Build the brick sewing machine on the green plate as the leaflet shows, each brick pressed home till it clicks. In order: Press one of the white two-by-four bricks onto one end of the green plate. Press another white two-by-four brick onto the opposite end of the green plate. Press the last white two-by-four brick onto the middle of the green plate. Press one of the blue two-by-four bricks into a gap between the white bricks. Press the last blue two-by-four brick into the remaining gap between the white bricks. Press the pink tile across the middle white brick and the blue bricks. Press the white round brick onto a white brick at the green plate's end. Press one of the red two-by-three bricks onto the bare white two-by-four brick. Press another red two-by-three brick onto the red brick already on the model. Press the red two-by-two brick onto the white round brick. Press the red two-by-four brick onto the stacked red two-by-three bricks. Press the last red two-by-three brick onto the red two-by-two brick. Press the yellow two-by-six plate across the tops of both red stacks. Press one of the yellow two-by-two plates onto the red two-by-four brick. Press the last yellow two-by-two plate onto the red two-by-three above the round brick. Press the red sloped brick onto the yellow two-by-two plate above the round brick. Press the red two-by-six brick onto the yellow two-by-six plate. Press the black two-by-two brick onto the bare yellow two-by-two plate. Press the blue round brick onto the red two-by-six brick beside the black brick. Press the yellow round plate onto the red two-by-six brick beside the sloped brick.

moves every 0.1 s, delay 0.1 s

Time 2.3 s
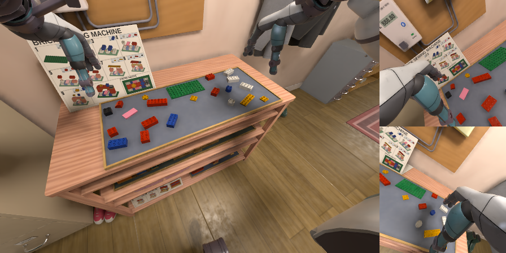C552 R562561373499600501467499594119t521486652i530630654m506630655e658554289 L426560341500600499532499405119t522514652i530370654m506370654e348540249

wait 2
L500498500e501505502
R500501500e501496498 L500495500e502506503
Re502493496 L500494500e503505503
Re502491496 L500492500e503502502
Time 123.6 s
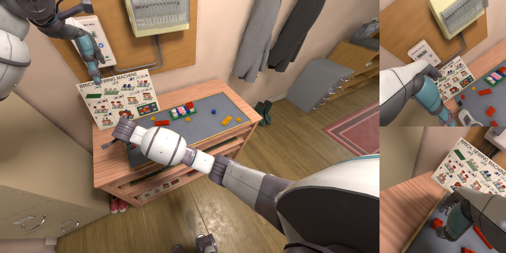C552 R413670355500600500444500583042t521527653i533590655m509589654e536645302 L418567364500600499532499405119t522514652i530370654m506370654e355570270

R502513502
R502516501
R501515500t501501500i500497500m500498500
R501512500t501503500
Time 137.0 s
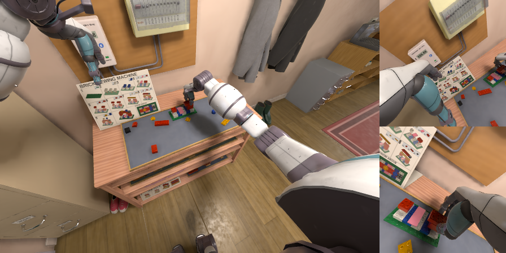C551 R500661433499600500458499591025t522535653i534580654m509580654e585624323 L418567364500600499532499405119t522514652i530370654m506370654e355570270

R500515500499500500500
R500520500
R500521500
R500522500
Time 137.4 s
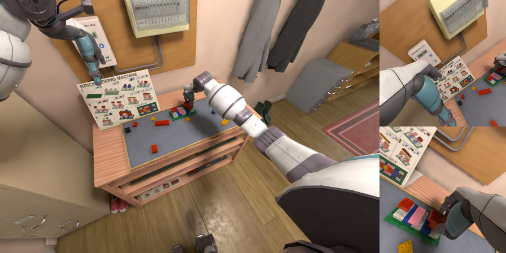C551 R499663434498600501458499591025t521535652i534580654m509580654e584624324 L418567365500600499532499405119t522514652i530370654m506370654e355570271

hold
hold
hold
R500511500t503526492i498488496m499488496
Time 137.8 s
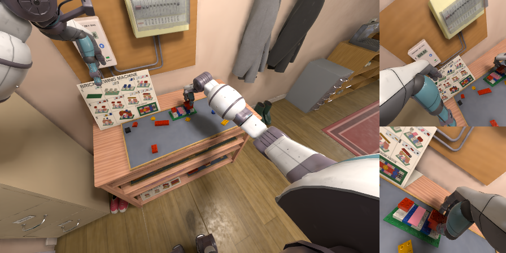C551 R499663434498600500458499591025t521534652i534579654m509580653e584624324 L418567365500600499532499405119t522514652i530370654m506370654e355570271

R500502500t501509498i499496499m500496499
R500501500t500499500i500499500m500499500
Ri500501500m500501500
R500500499t500500499
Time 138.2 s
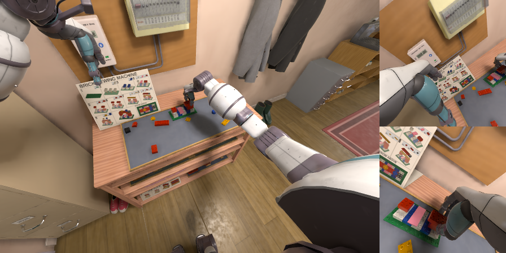C552 R500662433499600499458500591029t521532653i534581654m509581654e584624322 L418567364500600499532499405119t522514652i530370654m506370654e355570270

R500497499t500501500
R499487498t500499500i500501500m500501500
R497478496500498500500t500495500i500507500m500506500
R490479483500492500500t500494500i500508500m500508500
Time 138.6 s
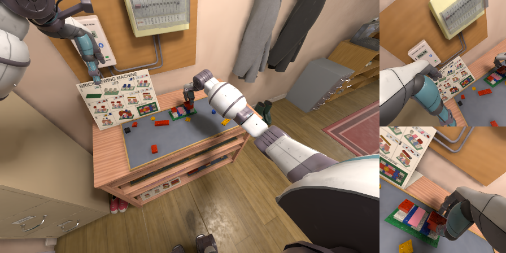C552 R499657432499600500457500590033t521530653i534583654m509584654e585623323 L418566364500600499532499405119t522514652i530370654m506370654e355569270

R482488468500486500500t500496500
R477497460500483500500m500502501
R476501460499482500500
R476505461499481500500
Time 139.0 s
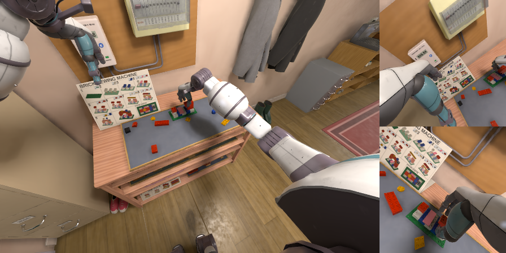C551 R489653415499600500435500576043t521526653i534590654m509589655e588624321 L418566364500600499532499405119t522514652i530370654m506370654e355570270

R477507461499481500500t500500501
R477508460499481500500
R477507461499481500500m500501500
R477506461499481501500
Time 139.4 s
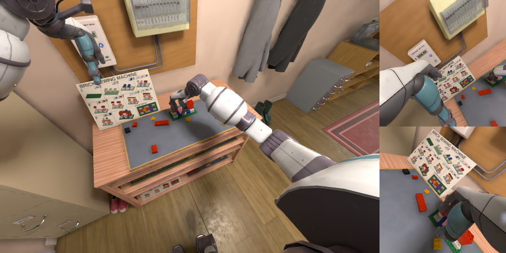C552 R480656401500600500419500558043t521526653i534590654m509589655e590625319 L418567364500600499532499405119t522514652i530370654m506370654e355570270

R476507460499481501500
R476507460499481500500
R476507460499481500500
R477506462499481500500
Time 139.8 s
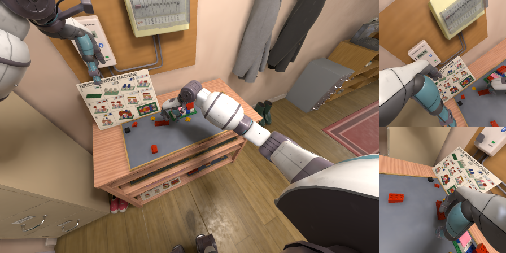C552 R470658384500600500406500534043t521526654i534590654m509590655e588627318 L418567364500600499532499405119t522514652i530370654m506370654e355570270

R477507461499481500500
R477506461500481500500
R477507461500482500500
R477507461499482500500
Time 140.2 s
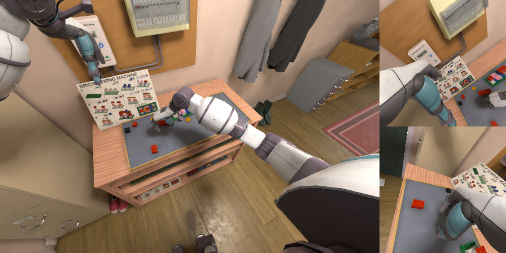C552 R461661368500600500400500506043t521526654i534590654m509590655e584628318 L418567364500600499532499405119t522514652i530370654m506370654e355570270

R476507461499481500500
R477510462499481500500
R479514465499482500500
R484517474499487501500
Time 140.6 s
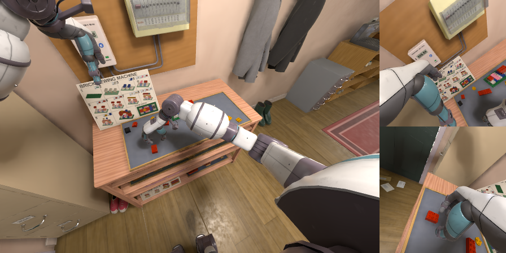C552 R451665351501600500402500479043t521526654i534590654m509590655e577630318 L418567364500600499532499405119t522514652i530370654m506370654e355570270

R490518484500493501500
R496513492500497500500
hold
hold
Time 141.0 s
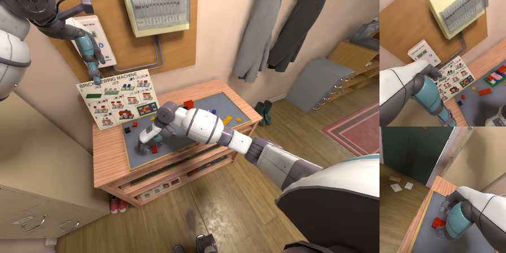C552 R448670347500600500404500472043t521526654i534590654m509590655e575632317 L418567364500600499532499405119t522514652i530370654m506370654e355570270

hold
R499507501
R499512502
R499516501
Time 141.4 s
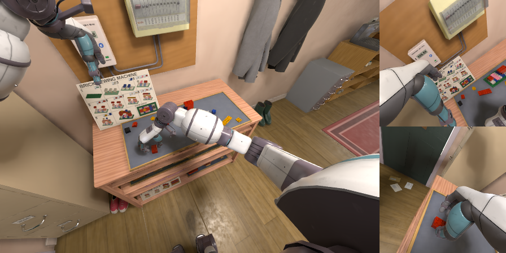C552 R448673347500600500404500472043t521526654i534590654m509590655e574633316 L418567364500600499532499405119t522514652i530370654m506370654e355570270

R500515501t500503500m500498500
R500512500t500502499m500499499
R500507500t501508499i499497500m500496499
Rt500501500i500500501m500499500
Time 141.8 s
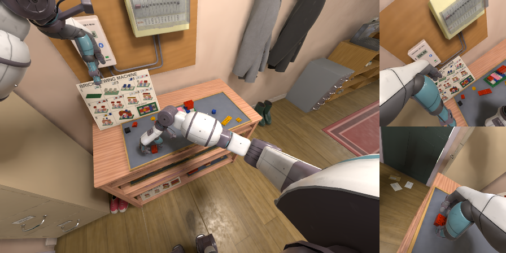C552 R448678348500600500404500472036t522531653i533588654m509587654e574634315 L418567364500600499532499405119t522514652i530370654m506370654e355570270

hold
R500501500t500507498i500496499m500496499
Rt500501500i500497499m500499500
Rt500503501i500495500m500496501
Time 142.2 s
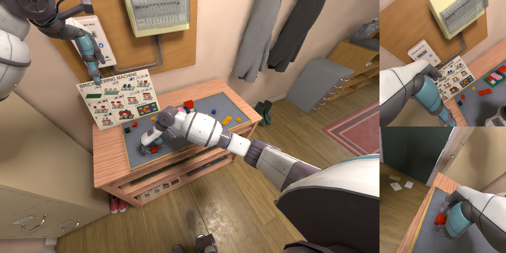C552 R448678348500600500404500472031t522534652i534586654m509585654e574634315 L418567364500600499532499405119t522514652i530370654m506370654e355570270

Rt500501501m500497501
Rt500503500i500496500m500495500
Rt500501500i500499500m500499500
Rt501515496i499493498m500493497
Rt503528491i498487496m500487495
